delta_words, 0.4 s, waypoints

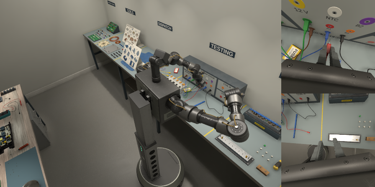R 540 1089 950, 23 91 35, 75 6 -66, 30. L 496 1356 1563, 39 88 26, 55 0 -84, 11. Base. Camera 1499, -8 66 74, 99 12 0

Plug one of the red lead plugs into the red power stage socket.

R right 0 tipaway 0 L right 7 away 10 close 11
